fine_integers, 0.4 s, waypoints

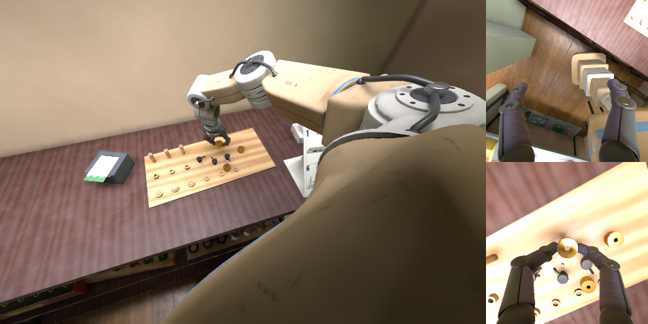R 514 -394 861, 15 -22 -96, -83 -56 0, 25, tips 0 -21 146, 0 21 146. L 354 313 1280, 0 0 -100, 0 -100 0, 126, tips 0 75 146, 0 -74 147. Base. Head -48 53. Camera 68 -51 1468, 40 -45 -80, -74 -67 1
51403,-39364,86111,26443,-14019,3528,2529,0,-2063,14574,0,2126,14617,35443,31303,128037,31396,11,-7,12610,0,7455,14602,0,-7403,14656,0,0,0,-8391,9305

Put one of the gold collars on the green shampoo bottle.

51346,-39421,86039,26406,-14220,3464,1056,0,12,13657,0,-1142,13057,35529,31216,127982,31410,18,-15,12610,0,7455,14602,0,-7403,14656,-4687,-8012,293,-8394,9302
